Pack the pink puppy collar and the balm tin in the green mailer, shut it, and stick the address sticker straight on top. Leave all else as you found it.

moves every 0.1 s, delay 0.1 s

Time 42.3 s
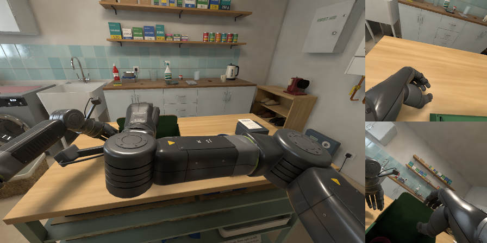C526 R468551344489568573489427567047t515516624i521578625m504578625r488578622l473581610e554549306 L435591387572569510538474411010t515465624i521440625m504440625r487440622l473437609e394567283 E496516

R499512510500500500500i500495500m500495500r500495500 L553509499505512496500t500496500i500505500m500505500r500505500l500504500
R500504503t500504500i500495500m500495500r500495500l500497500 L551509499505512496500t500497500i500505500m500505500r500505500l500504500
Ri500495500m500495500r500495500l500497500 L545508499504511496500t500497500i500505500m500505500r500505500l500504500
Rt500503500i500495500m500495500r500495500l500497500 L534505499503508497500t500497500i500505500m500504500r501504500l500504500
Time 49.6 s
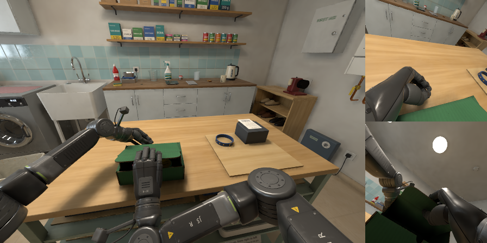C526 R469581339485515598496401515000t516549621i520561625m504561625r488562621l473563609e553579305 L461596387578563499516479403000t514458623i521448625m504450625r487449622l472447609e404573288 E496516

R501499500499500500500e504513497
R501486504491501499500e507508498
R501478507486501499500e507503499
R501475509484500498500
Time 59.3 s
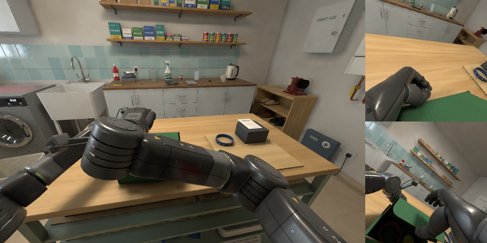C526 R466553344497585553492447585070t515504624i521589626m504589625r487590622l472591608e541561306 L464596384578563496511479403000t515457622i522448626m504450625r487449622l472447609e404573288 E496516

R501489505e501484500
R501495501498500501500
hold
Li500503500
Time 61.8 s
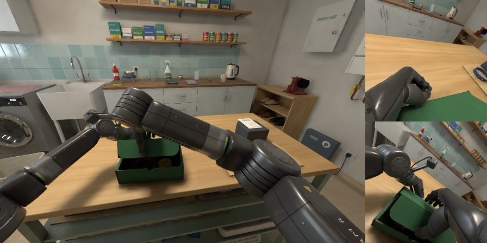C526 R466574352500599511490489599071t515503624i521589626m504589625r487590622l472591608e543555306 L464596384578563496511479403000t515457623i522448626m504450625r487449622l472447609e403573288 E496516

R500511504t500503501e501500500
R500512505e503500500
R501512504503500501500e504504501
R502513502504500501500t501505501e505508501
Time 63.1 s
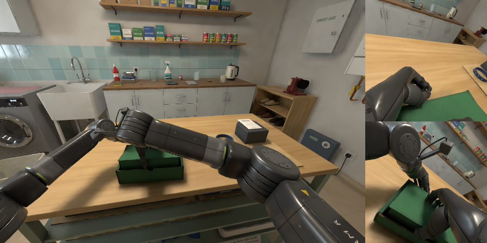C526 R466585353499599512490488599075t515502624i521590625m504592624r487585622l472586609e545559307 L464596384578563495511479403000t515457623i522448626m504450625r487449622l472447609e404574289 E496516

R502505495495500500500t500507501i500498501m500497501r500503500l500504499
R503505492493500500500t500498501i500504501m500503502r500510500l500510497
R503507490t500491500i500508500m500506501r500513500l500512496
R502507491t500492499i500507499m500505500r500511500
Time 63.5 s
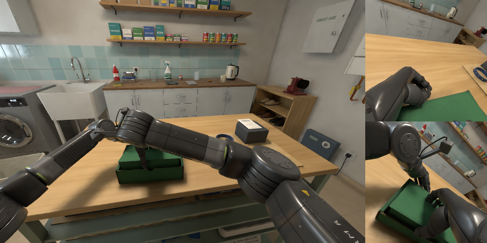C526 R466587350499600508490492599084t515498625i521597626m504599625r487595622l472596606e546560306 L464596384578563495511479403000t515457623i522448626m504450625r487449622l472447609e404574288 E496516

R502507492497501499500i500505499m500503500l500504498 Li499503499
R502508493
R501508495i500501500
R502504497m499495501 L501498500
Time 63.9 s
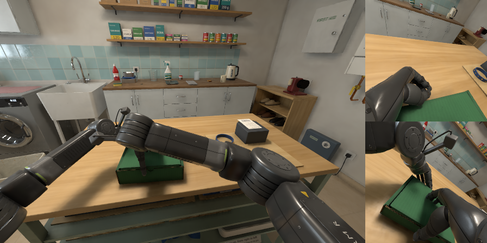C526 R467589348500600507490493599096t515493624i521602625m504606624r487600622l472600605e545561307 L464596384578563496511479403000t515457623i522448626m504450625r487449622l472447609e403574288 E496516

R502490498t500501500i500498500m499493501 L499489506500500501500
R506477497m499492502 L496478511501501503500
R522474494499501502500i500499500m500497500 L490465507503501508500i500503499
R540481491499501503500m500501500e539494502 L484458499503501512500e499468502
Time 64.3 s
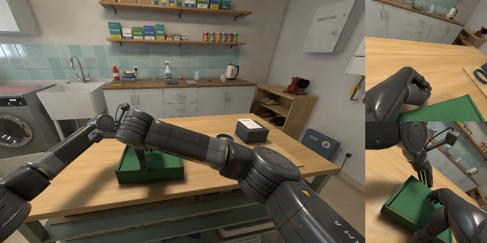C526 R468583347500600506491494599091t515494624i521600625m504599626r487600622l472600604e549558306 L463590387576565495511480403000t515457623i522448626m504450625r487449622l472447609e407568290 E496516

R552487489499502503500e553489499 L477459487504502514500t500501500i500501500m500499500r500499500l500499500e485469494
R556489488499503503500t500504500i500496500m500497500r500498500l500503499e557492495 L473468475504502515500t500505500i500496500m500495500r500496500l500496500
R556490488499503503500t500510500i500490500m500491500r500492500l500498501e555500492 L469480465504501514500t499507501i500494500m500493500r500494500l500494500
R555492488498502503500t500513500i500487500m500488500r500489500l500495503e552505489 L469489460503502512500t500506501r500495500l500495500
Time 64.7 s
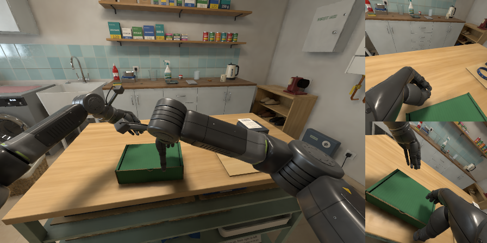C526 R490578343495600505494494600086t515497624i521597625m504597625r487599622l472602604e572556305 L451575380560580498512489401000t514460623i522447626m504447625r487446622l472444609e395557284 E496516

R556492488498502503500t500513500i500487500m500488500r500489500e552507485 L470495458503502512500i500497500
R557491488499503503500t500513500i500487500m500488500r500489500l500494503e552505480 L471493458503502512500
R557491488499503503500t500513500i500487500m500488500r500488500l501492503e551504476 L472494457502502511500
R557491488499502503500t500511500i500488500m500488500r500488500l501490502 L473494459502502511500t501499500i499500499
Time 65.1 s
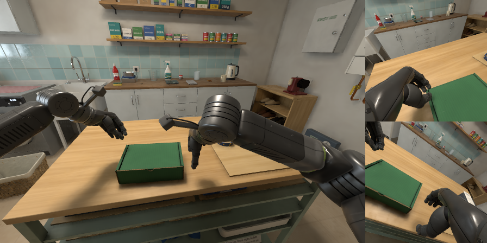C526 R514575338490599504499495600052t515513624i521580625m504581625r487584622l472594607e594558297 L437573363545589502511496401007t514464624i522442626m504443625r487443622l472440609e380555270 E496516

R556492489499502503500t500509500i500488500m500488500r500488500l500489501 L478496468502502509500
R556492489499503503500t500508500i500488500m500488500r500487500l500488500 L485497478501501506500
R557492489498503503500t500509500i500488500m500487500r500487500l500488500 L493498488500501503500
R556491489499502504500t500509500i500495500m500494500r500489500l500488500
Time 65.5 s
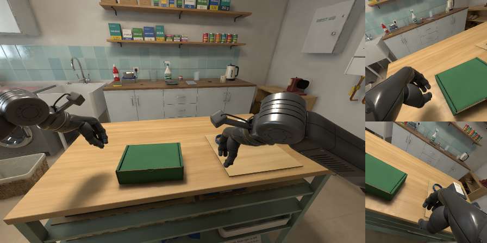C526 R541571333485599503503497600021t515527624i521562625m504563626r487565622l473576609e614560282 L427572351534594504510500400006t515463624i521442625m504443625r487443622l472440609e374555261 E496516

R555491489499502503500t500510500i500495500m500494500l500488500
R555491488499503503500t501505499i500495499m500497499l500488500
R554492488499503503500t500499500i500498500m500497500l500499500
R555492488499502503500t500500499i500499500m500499500l500497500
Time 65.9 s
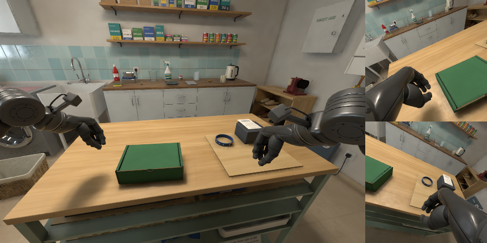C526 R562568329480598503507498600007t515535624i521557625m504558625r487559622l472563609e628561262 L427572351534594503509500400006t515463624i521442625m504443625r487443622l472440609e374555262 E496516

R555491489499502503500t501511497i500495498m501497499l500497500
R553491489500503503500t500501501i500501500m501500500l500497500
R542493491500502503500t500500501i500499500m500499499l500498500
R529495493t501507498i500496499m500497499 L499500499
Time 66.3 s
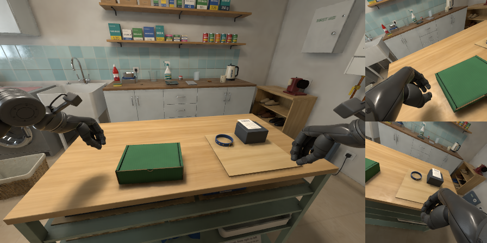C526 R586565324475597503510499599004t515537624i521556625m504557625r487558622l472561609e634559243 L427572351534594503509500400006t515463624i521442625m504443625r487443622l472440609e374555262 E496516

R515497496500501500500t500499500i500501500m500501500
Rm500502501
Ri500504501
hold
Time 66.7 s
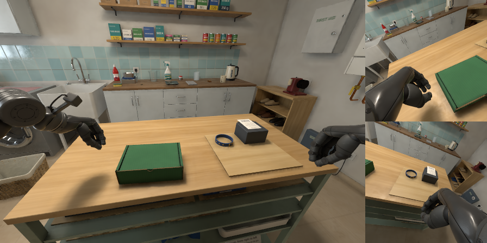C526 R591564324475597503511499599005t515537624i521557625m504557625r487558622l472560609e635559240 L427573351534594503509500400006t515463624i521442625m504443625r487443622l472440609e374555262 E496516

hold
hold
R498499499 L499498499
hold
L499499499
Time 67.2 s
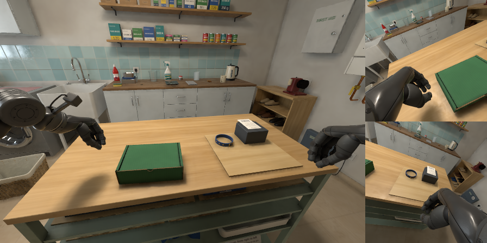C526 R590564324475597503511499599006t515536624i521557625m504557625r487558622l472560609e635559240 L427572351534594503509500400006t515463624i521442625m504443625r487443622l472440609e374555262 E496516

hold
hold
B501496502
B505484509
B511469517
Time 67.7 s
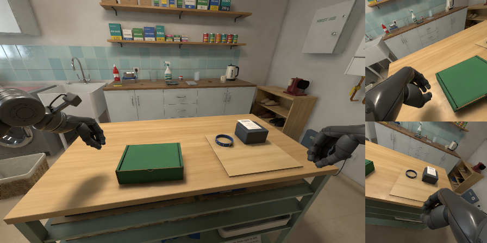C526 R591563324476597504511499599006t515536624i521557625m504557625r487558622l472560609e636559239 L428573351535594503509500400006t515463624i521442625m504443625r487443622l472440609e375556263 E496516

R505502501499500501500 B515458523
L507499502500500501500 B516455525
B515458523
B511470517
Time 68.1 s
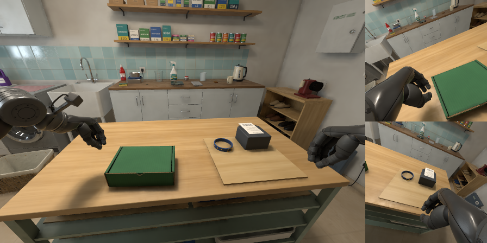C526 R590565323474597502511501599006t515536624i521557625m504557625r487558622l472560609e633559240 L427572351534594503510500400006t515463624i521442625m504443625r487443622l472440609e372555261 E496516

B505485509
hold
B500501500
B500499501
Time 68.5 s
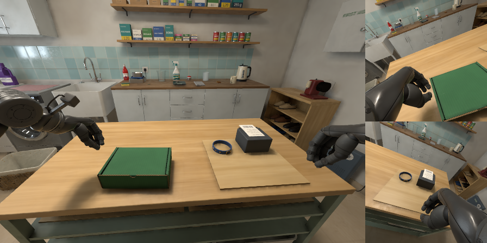C526 R590563323475597503511500599006t515536624i521557625m504557625r487558622l472560609e636559241 L427572351535594504510500400006t515463624i521442625m504443625r487443622l472440609e374556262 E496516

B501497502
B502495502
B502494502
B502494503
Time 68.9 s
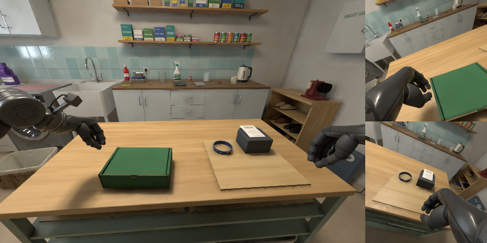C526 R590564323475597503511500599006t515536624i521557625m504557625r487558622l472560609e635559240 L427572351534594503510500400006t515463624i521442625m504443625r487443622l472440609e373555262 E496516

B502494504
B502493504
B503492504
B503491505
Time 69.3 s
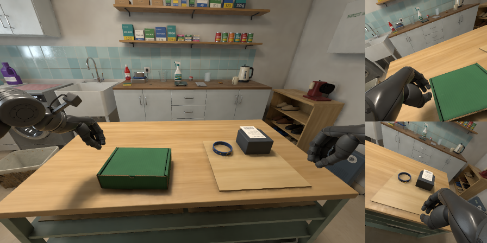C526 R590564324475597503511500599006t515536624i521557625m504557625r487558622l472560609e635559240 L427572351534594504510500400006t515463624i521442625m504443625r487443622l472440609e373555262 E496516

L500499500 B503491505
B503490505
B503490505
B503490506
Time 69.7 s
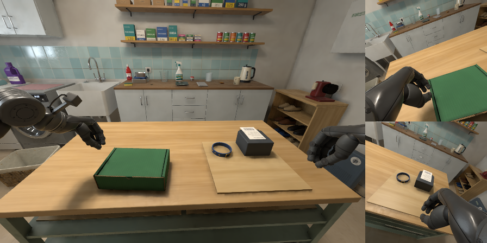C526 R590564323475597503511500599006t515536624i521557625m504557625r487558622l472560609e635559240 L427572351534594503510500400006t515463624i521442625m504443625r487443622l472440609e374555262 E496516

B504490506
B504490506
R500499500 B503490506
B503490505
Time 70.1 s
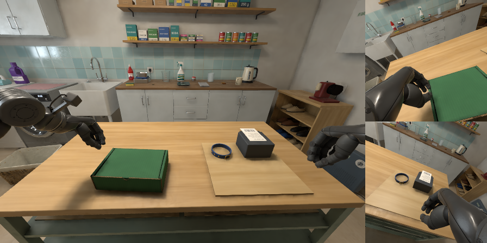C526 R590564323475597503511500599006t515536624i521557625m504557625r487558622l472560609e634559240 L427572351534594503510500400006t515463624i521442625m504443625r487443622l472440609e373555262 E496516

B503491505
B503491505
B503491505
B503492505
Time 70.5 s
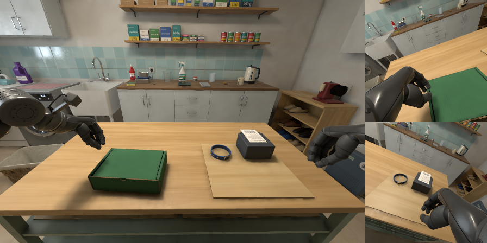C526 R590564324475597503511500599006t515536624i521557625m504557625r487558622l472560609e635559240 L427572351534594503510500400006t515463624i521442625m504443625r487443622l472440609e374555262 E496516

B503493504
B502493504
B502494503
B502495503
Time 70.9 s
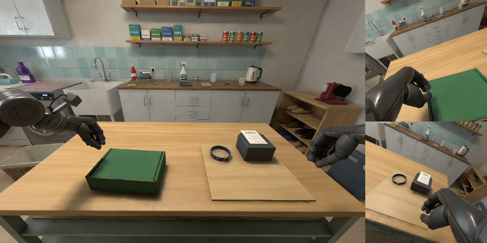C526 R590564324475597503511500599006t515536624i521557625m504557625r487558622l472560609e635559240 L427572351534594503510500400006t515463624i521442625m504443625r487443622l472440609e373555262 E496516

B501495502
B501496502
B501498502
B501499501
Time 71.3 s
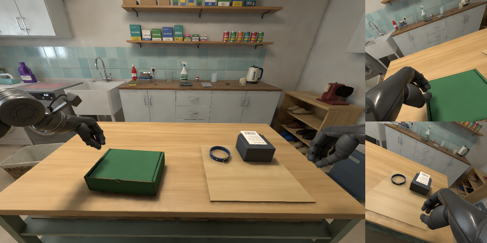C526 R590564324475597503511500599006t515536624i521557625m504557625r487558622l472560609e635559240 L427572351534594503510500400006t515463624i521442625m504443625r487443622l472440609e373555262 E496516

hold
hold
B500499500
hold
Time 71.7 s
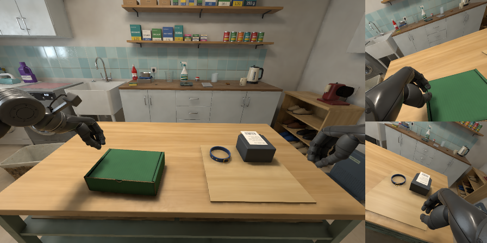C526 R590564324475597503511500599006t515536624i521557625m504557625r487558622l472560609e635559240 L427572351534594503510500400006t515463624i521442625m504443625r487443622l472440609e374555262 E496516

B500499501
B500498501
B501498501
B501498501
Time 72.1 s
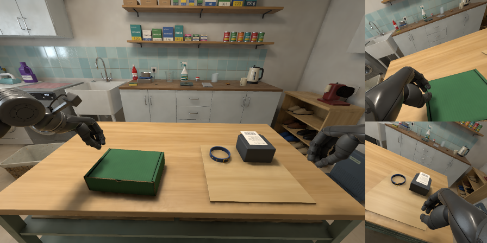C526 R590564324475597503511500599006t515536624i521557625m504557625r487558622l472560609e635559241 L427572351534594503510500400006t515463624i521442625m504443625r487443622l472440609e374555262 E496516

B501498502
B501497502
B501497502
B501496502
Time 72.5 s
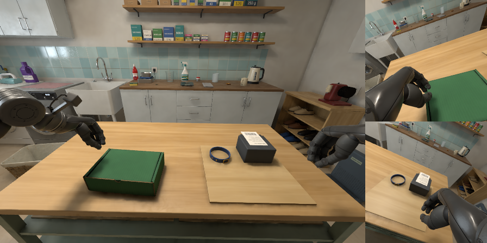C526 R590564324475597503511500599006t515536624i521557625m504557625r487558622l472560609e635559240 L427572351534594503510500400006t515463624i521442625m504443625r487443622l472440609e374555262 E496516

B501496502
B501496502
B501496502
B502496502
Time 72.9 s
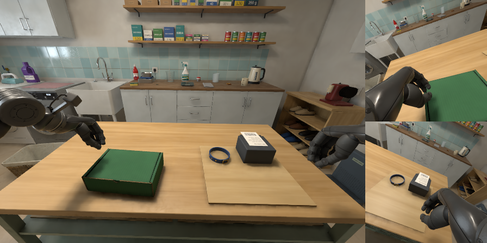C526 R590564324475597503511500599006t515536624i521557625m504557625r487558622l472560609e635559240 L427572351534594503510500400006t515463624i521442625m504443625r487443622l472440609e374555262 E496516

B502496502
B501495503
B501495503
B502495503
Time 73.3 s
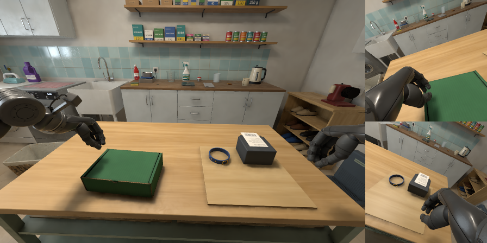C526 R590564324475597503511500599006t515536624i521557625m504557625r487558622l472560609e635559240 L427572351534594503510500400006t515463624i521442625m504443625r487443622l472440609e374555262 E496516

B500501500
hold
hold
hold
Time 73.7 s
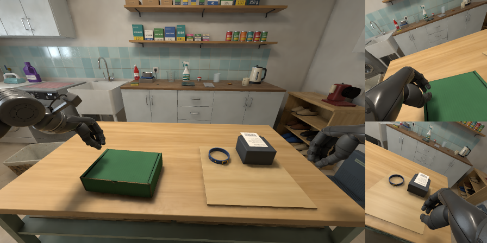C526 R590564323475597503511500599006t515536624i521557625m504557625r487558622l472560609e635559240 L427572351534594504510500400006t515463624i521442625m504443625r487443622l472440609e374555262 E496516

hold
hold
hold
hold
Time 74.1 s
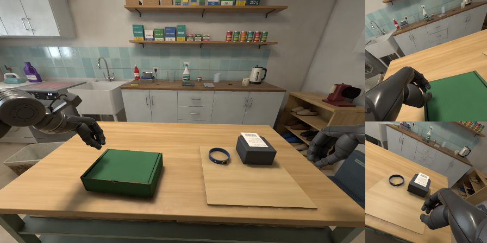C526 R590564324475597503511500599006t515536624i521557625m504557625r487558622l472560609e635559240 L427572351534594503510500400006t515463624i521442625m504443625r487443622l472440609e374555262 E496516

hold
hold
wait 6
B499502499
B499504498
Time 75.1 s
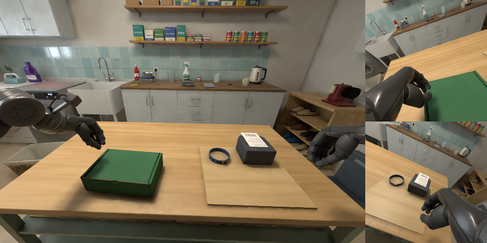C526 R590564324475597503511500599006t515536624i521557625m504557625r487558622l472560609e635559240 L427572351534594503510500400006t515463624i521442625m504443625r487443622l472440609e373555262 E496516

B499505497
B499504498
B500499500
B502498494
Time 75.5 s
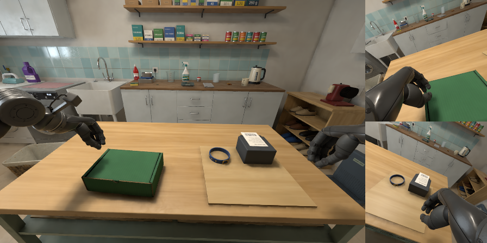C526 R590564324475597503511500599006t515536624i521557625m504557625r487558622l472560609e636559241 L427572351534594503510500400006t515463624i521442625m504443625r487443622l472440609e374555262 E496516

B505501482
B507505467
B510506455
B512507444
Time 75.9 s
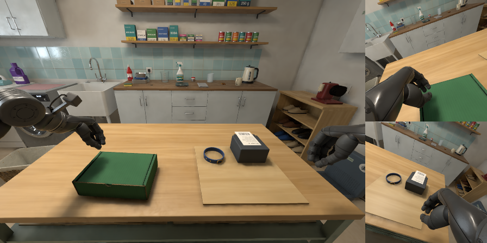C526 R590564324475597503511500599006t515536624i521557625m504557625r487558622l472560609e635559239 L427572351534594503510500400006t515463624i521442625m504443625r487443622l472440609e374555265 E496516

B514508436
B516509430
B517510426
B516510426
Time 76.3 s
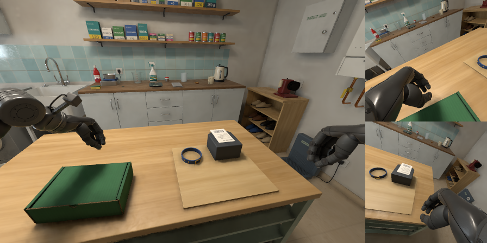C526 R590564324475597503511500599006t515536624i521557625m504557625r487558622l472560609e635559238 L427572351534594503510500400006t515463624i521442625m504443625r487443622l472440609e375555267 E496516

B515509429
B515508433
B514507440
B511506450
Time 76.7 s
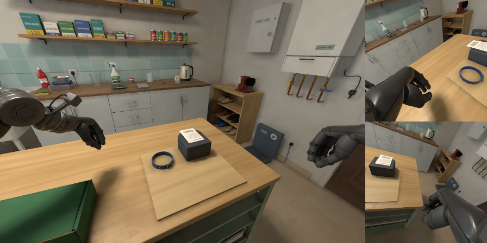C526 R590564323475597503511500599006t515536624i521557625m504557625r487558622l472560609e635559238 L427572351534594503510500400006t515463624i521442625m504443625r487443622l472440609e374555265 E496516

B508505461
B505504473
B503502487
hold
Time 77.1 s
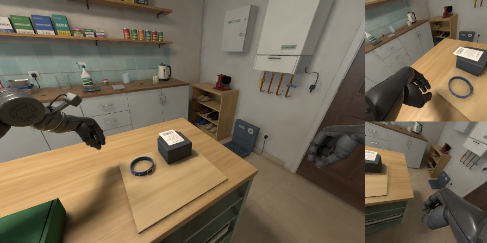C526 R590564323475597503511500599006t515536624i521557625m504557625r487558622l472560609e635559240 L427572351534594503510500400006t515463624i521442625m504443625r487443622l472440609e374555261 E496516

hold
hold
hold
hold
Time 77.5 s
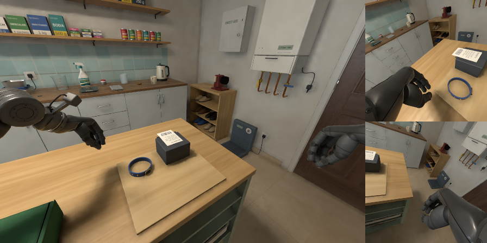C526 R590564324475597503511500599006t515536624i521557625m504557625r487558622l472560609e635559240 L427572351534594503510500400006t515463624i521442625m504443625r487443622l472440609e374555262 E496516

L501498501501500499500
L504497506502500498500
L509495512504500497500
L513492518506500495500e506497509
L517489523508500493500e508495511
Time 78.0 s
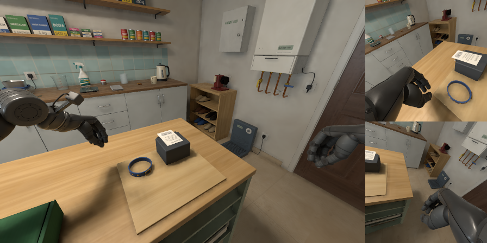C526 R590564323475597503511500599006t515536624i521557625m504557625r487558622l472560609e635559240 L431570356539592508510505401006t515463624i521442625m504443625r487443622l472440609e375555264 E496516

L521486528510501491500e510496513
L524484531512501490500e512496515
L526481534514500489500e514496517
L529477536516500488500e516495518
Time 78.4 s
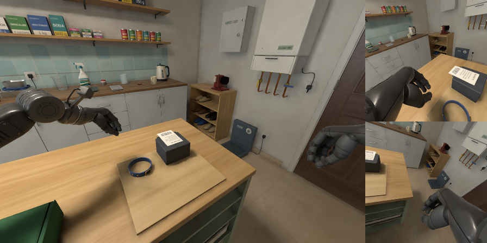C526 R590564324475597503511500599006t515536624i521557625m504557625r487558622l472560609e635559240 L440565369550584520510518402006t515463624i521442625m504443625r487443622l472440609e381553271 E496516

L530475537517501487500e518494519
L525476537518500489500e519495519
L514485536519499493500e517498516
L504496535521498497500e514501512
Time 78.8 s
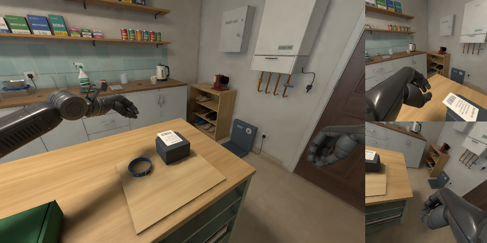C526 R590564323475597503511500599006t515536624i521557625m504557625r487558622l472560609e635559240 L452555386562568539514539409006t515463624i521442625m504443625r487442622l472440609e388551279 E496516

L497504531522498500500e513502512
L496508525521501503500e512505510
L499508518521504505500e513505511
L502509512520506506500e513506511
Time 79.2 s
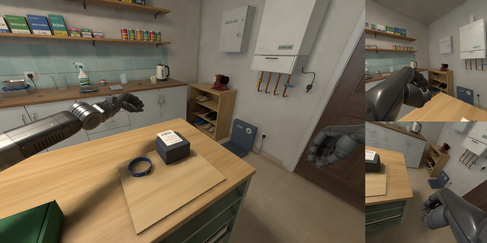C526 R590564323475597503511500599006t515536624i521557625m504557625r487558622l472560609e635559240 L452556399562554557512566426006t515463624i521442625m504443625r487442622l472440609e394552283 E496516

L505510506519509507500
L508514500517511508500
L509515494515512509500
L508518490513513510500
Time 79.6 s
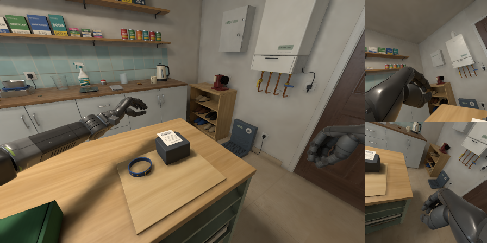C526 R590564323475597503511500599006t515536624i521557625m504557625r487558622l472560609e635559240 L455562402565545562494584446006t515463624i521442625m504443625r487442622l472440609e399554287 E496516

L508518487511514510500
L507519485509514509500e510502506
L507517485507513508500e510501506
L505514486505512508500e509501505
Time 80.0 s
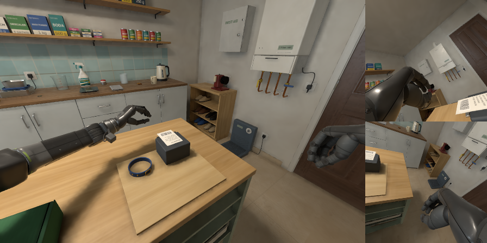C526 R590564323475597503511500599006t515536624i521557625m504557625r487558622l472560609e635559240 L460571395571546554470588465006t515463624i521442625m504443625r487442622l472440609e402555289 E496516

L504514487503510507500e507502504
L502511489502508505500e506502503
L501507491502506503500
hold
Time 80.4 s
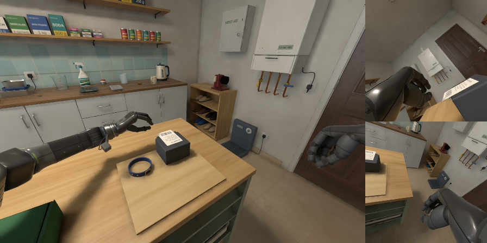C526 R590564323475597503511500599006t515536624i521557625m504557625r487558622l472560609e635559240 L461577391573550547458587473006t515463624i521442625m504443625r487442622l472440609e404556290 E496516

L500500497
hold
hold
L499500499t500502500i500499500m500498500r500498500l500498500
